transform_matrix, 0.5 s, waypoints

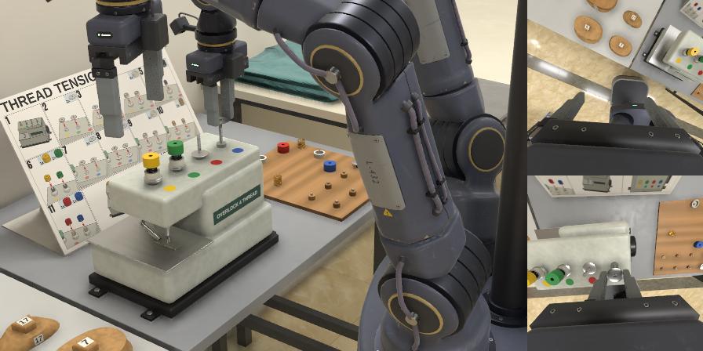R 474 -206 248, 0 0 -100, -33 -94 0, 29. L 424 222 430, 0 0 -100, 0 -100 0, 110. Base. Camera -12 1118 808, 27 -86 -43, -96 -28 -3
right matrix: 0.942 -0.334 0.003 0.474 -0.334 -0.942 -0.001 -0.206 0.003 0.000 -1.000 0.248; gripper: 0.029
left matrix: 1.000 0.000 -0.002 0.424 0.000 -1.000 0.000 0.222 -0.002 0.000 -1.000 0.430; gripper: 0.110
base: 0.000 0.000 0.000

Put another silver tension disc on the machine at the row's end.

right matrix: 0.943 -0.334 0.003 0.474 -0.334 -0.943 -0.001 -0.206 0.003 0.000 -1.000 0.236; gripper: 0.021
left matrix: 1.000 0.000 -0.001 0.424 0.000 -1.000 0.000 0.222 -0.001 0.000 -1.000 0.430
